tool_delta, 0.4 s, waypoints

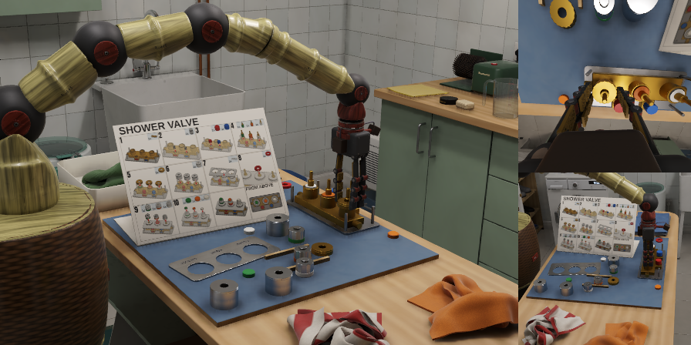R 229 665 1756, 0 100 0, -62 0 79, 51. Base. Camera 755, 0 32 95, 100 -1 0

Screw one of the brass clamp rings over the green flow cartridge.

R500501499501500469515 B500500500
